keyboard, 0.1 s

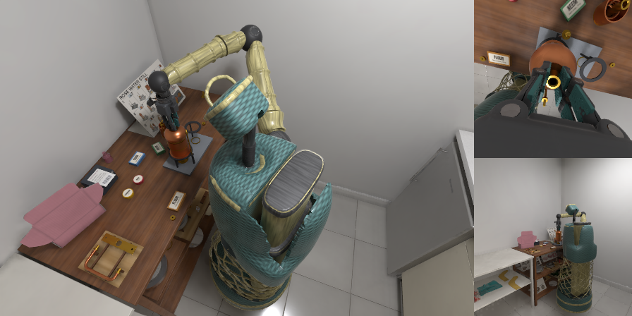R -316 803 848, 1 100 0, 38 -1 93, 19. Base. Camera 1091, -1 78 62, 100 1 0

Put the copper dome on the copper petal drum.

> f4 x19
